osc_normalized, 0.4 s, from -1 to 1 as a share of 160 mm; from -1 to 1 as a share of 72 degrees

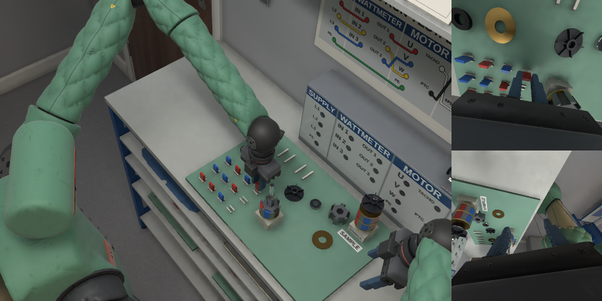R 619 -423 211, -27 37 -89, -81 -59 0, 68. L 608 -21 60, 0 0 -100, 13 -99 0, 18. Camera 94 -678 1246, 33 53 -78, 85 -53 0

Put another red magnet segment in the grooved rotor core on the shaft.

[-0.001, -0.001, 0.000, 0.000, 0.000, 0.000, -0.24, 0.212, -0.292, 0.420, -0.001, -0.004, 0.389, 0.70]
